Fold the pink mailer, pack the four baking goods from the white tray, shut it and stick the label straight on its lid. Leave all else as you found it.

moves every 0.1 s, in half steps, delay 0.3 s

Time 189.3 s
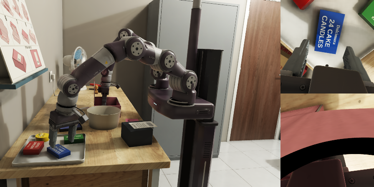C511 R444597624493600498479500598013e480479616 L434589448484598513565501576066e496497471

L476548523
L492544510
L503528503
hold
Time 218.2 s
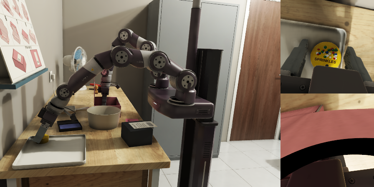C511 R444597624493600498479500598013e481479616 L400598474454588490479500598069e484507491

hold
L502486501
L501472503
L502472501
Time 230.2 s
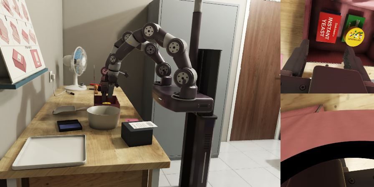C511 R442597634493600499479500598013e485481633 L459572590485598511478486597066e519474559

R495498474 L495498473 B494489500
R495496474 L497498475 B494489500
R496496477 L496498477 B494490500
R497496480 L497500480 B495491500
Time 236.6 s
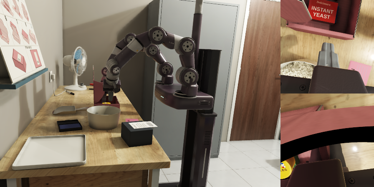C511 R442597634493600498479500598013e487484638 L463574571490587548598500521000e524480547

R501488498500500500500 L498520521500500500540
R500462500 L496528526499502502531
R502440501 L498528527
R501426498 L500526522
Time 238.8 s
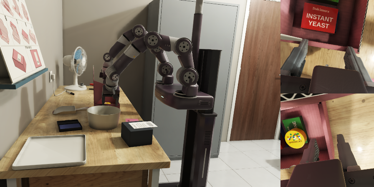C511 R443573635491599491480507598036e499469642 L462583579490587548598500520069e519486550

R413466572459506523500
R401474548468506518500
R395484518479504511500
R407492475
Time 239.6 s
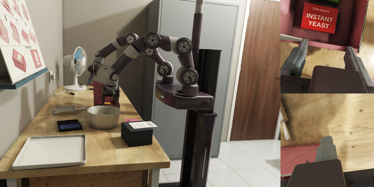C511 R410564645473587458481537591000e486484657 L462583579490587548598500520069e519486550

R583496508502498494500
R584498504503496493500
R584498487504496491500
R576498463504496491500
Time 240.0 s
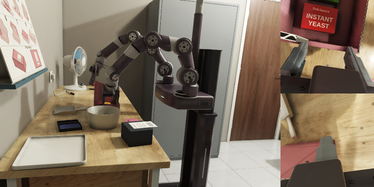C511 R422564642474587459481537591000e493476655 L462583579490587549598500520069e519486550

R564498445505498493500 L503520503497498501500
R542494430507498498500
R521498418510500502500
R500512410515502501500
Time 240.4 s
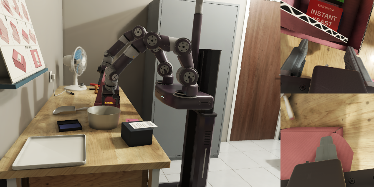C511 R436563636478589461481535592000e502468651 L462583579492587549598499520069e518486550

R498506512501502498500 L500500500503500499500
R505506510497500497500
hold
L500500504500494504500
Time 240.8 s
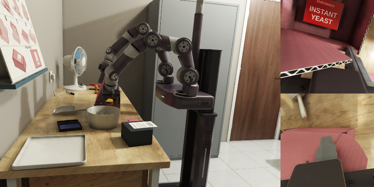C511 R438559628475588461477534591000e505466647 L463583577494588547599497517070e518486550

L501502503
hold
hold
hold
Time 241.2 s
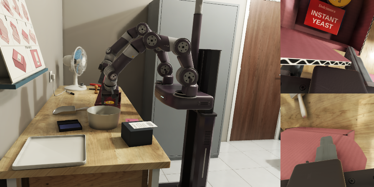C511 R437558628474588461477534591000e506465647 L462583577493588548598498518070e518486550

R503512503 L500502506
R503522510 L500500511
R501530515 L499500513
R501534520 L499500513
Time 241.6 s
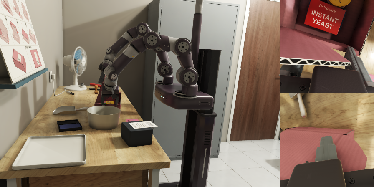C511 R437558629474588461477534591000e506465647 L462583577493588548598498518070e518486550

R502536518 L499500513
R499534513 L500500511
R481524506
R461516500508506497500 L500502504
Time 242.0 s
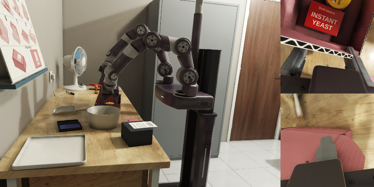C511 R437562632474587459476536590000e504467649 L462583578493588547598498518070e518486550

R449510500507506498500
R445502503504506500500
R445498505
R444496507501504503500
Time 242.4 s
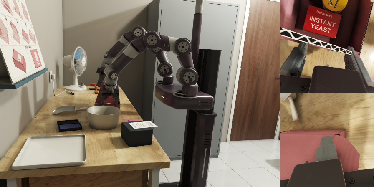C511 R430566634475588459478536591000e498472650 L462583580493588548598498519070e518486551

R444496507499504502500 L502502501499500502500
R444496507499504502500
R447496505499504502500
R451496505497504501500
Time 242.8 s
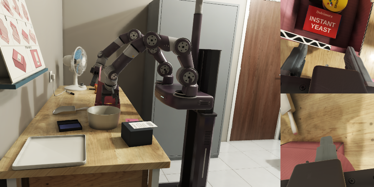C511 R418565635474588460480535591000e491478651 L462583580492587548598498519070e518486551

R469496503
R489498502
hold
hold
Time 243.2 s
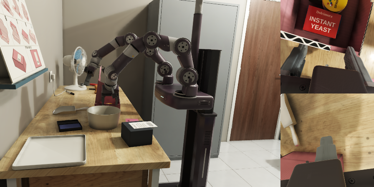C511 R409565636473588460482536591000e486484652 L462583580493587548598498519070e518486551

L508486495496482499460
L516470491491460495500
L528468489485438488500
L537478493481424482500
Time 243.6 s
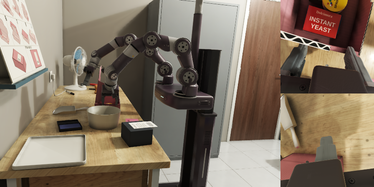C511 R408565636473587460482536591000e486484652 L462582579491588547597498523056e519484551

L538488495480418480500
L533494498482414480500
L521498506486412486500
L513504516488412491500
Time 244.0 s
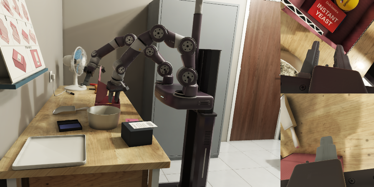C511 R409565636473587460482536591000e486484652 L468577578482594528573494568030e528474556

L511506521489410494500
L510506519491414496500
L505502510494444498500
L504502501
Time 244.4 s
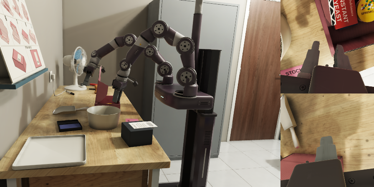C511 R408565636473587460482536591000e486484652 L471578581479598506519498598030e530470563

hold
hold
hold
hold
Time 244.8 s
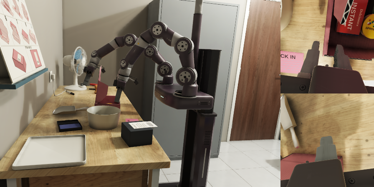C511 R408565636473587460482536591000e486484652 L472579582479598498494501600030e529471566

L502498501
hold
hold
hold
L503522497500490496500
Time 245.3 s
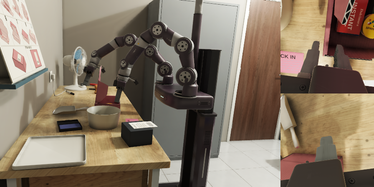C511 R408565636473587460482536591000e486484652 L472579582479598498495501600030e529471566

L504544495499484491500
L501556496500488489500
L499554497501494492500
L498554499501498492500
L501548498503500493500
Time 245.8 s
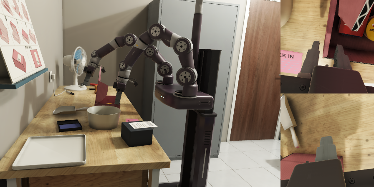C511 R408565636473587460482536591000e486484652 L472585582483599496488502599030e524476568

L501528498
L501508498
hold
hold
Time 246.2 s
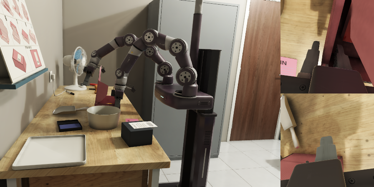C511 R408565636473587460482536591000e486484652 L471595582490599496486502599030e518482569

L503498499500500500470
hold
hold
hold
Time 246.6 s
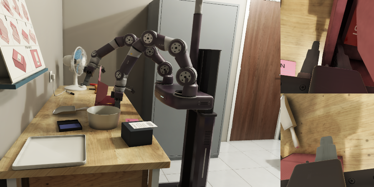C511 R408565636473587460482536591000e486484652 L471596582490599497487502599030e517483569

R514496508500504500500 L503500499
R536492522500508500500 L501504498
R555490530502512501500 L501506498
R564492529503512499500
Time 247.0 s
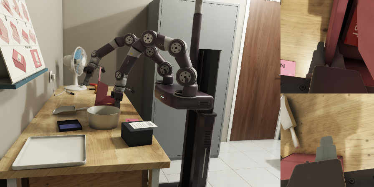C511 R408565636473587460482536591000e486483652 L471596582490599497487501599013e517483569

R564496522501508498500
R560500516
R563504513501498496500
R573508511503498493500
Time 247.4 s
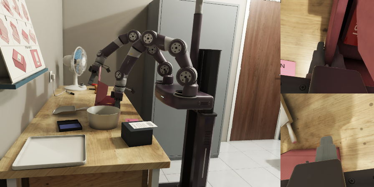C511 R419563642469587463489536593000e495475654 L471596582490599497487501599013e517483569

R579508500504496491500
R581508484504496491500
R574508464503496493500
R561504442503496493500
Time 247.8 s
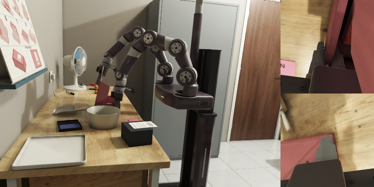C511 R433565645472589463490535593000e502469654 L471596582490599497487501599013e517483569

R542498430506498496500
R518492424508500501500 L501506496
R498492422512500502500
R472490427515500506500 L502506501
